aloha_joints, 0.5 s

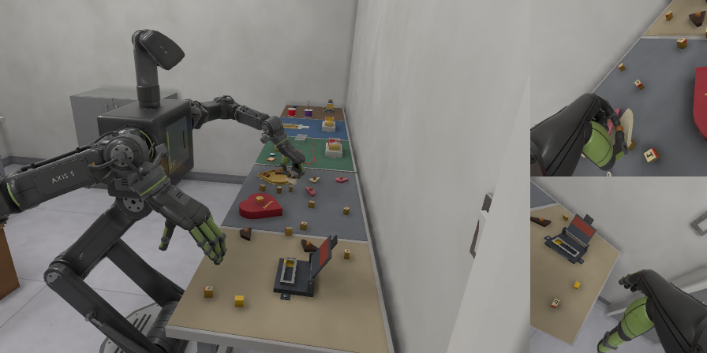R joints 98 116 -74 134 91 -74 20, 288 -422 203, 0 0 -100, 100 -1 0, 96, tips 15 -12 123, 21 106 124, 4 106 125, -13 107 122, -28 104 102. L joints 57 82 -65 121 66 -52 27, 434 314 65, 1 -1 -100, -95 31 -1, 3, tips 18 -34 106, 18 -58 108, 6 -45 63, -10 -42 56, -22 -41 51. Torso joints 351. Base. Camera 513 -1000 611, -13 92 -38, 99 15 3
[0.994, 1.423, -1.126, 2.115, 1.161, -0.900, 0.475, 0.03, 0.018, -0.034, 0.106, 0.018, -0.058, 0.108, 0.006, -0.045, 0.063, -0.010, -0.042, 0.056, -0.022, -0.041, 0.051, 1.706, 2.025, -1.283, 2.346, 1.594, -1.296, 0.356, 1.00, 0.015, -0.012, 0.123, 0.021, 0.106, 0.124, 0.004, 0.106, 0.125, -0.013, 0.107, 0.122, -0.028, 0.104, 0.102, 0.351, 0.000, 0.000, 0.000]

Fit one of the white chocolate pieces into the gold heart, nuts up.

[0.873, 1.839, -1.230, 2.175, 1.295, -0.566, 0.370, 0.00, 0.018, -0.039, 0.104, 0.019, -0.052, 0.105, 0.006, -0.045, 0.063, -0.011, -0.042, 0.056, -0.021, -0.041, 0.051, 1.706, 2.024, -1.283, 2.346, 1.593, -1.296, 0.357, 1.00, 0.015, -0.012, 0.123, 0.021, 0.106, 0.124, 0.004, 0.106, 0.125, -0.013, 0.107, 0.122, -0.028, 0.104, 0.102, 0.351, 0.000, 0.000, 0.000]
